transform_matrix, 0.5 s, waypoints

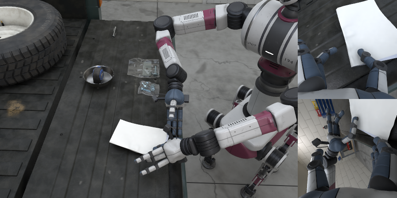R 697 -95 82, 71 61 -35, -35 -12 -93, 126, tips 0 -75 145, 23 72 146, 0 74 147, -23 74 147. L 822 -81 27, 37 -70 -61, -92 -24 -30, 54, tips 0 37 145, 23 -101 130, 0 -35 147, -23 -103 129. Camera 1270 353 882, -51 -53 -68, -73 69 2
right matrix: 0.611 -0.351 0.710 0.697 -0.782 -0.124 0.611 -0.095 -0.126 -0.928 -0.350 0.082; gripper: 0.126; thumb: 0.000 -0.075 0.145; index: 0.023 0.072 0.146; middle: 0.000 0.074 0.147; ring: -0.023 0.074 0.147
left matrix: -0.065 -0.925 0.375 0.822 -0.675 -0.236 -0.699 -0.081 0.735 -0.298 -0.609 0.027; gripper: 0.054; thumb: 0.000 0.037 0.145; index: 0.023 -0.101 0.130; middle: 0.000 -0.035 0.147; ring: -0.023 -0.103 0.129

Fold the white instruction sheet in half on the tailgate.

right matrix: 0.606 -0.363 0.708 0.697 -0.784 -0.125 0.608 -0.097 -0.132 -0.923 -0.360 0.076; index: 0.023 0.091 0.135; ring: -0.023 0.076 0.146
left matrix: -0.065 -0.925 0.375 0.831 -0.669 -0.238 -0.704 -0.076 0.740 -0.297 -0.604 0.025; gripper: 0.053; thumb: 0.000 0.036 0.145; index: 0.023 -0.103 0.128; middle: 0.000 -0.035 0.146; ring: -0.023 -0.102 0.129
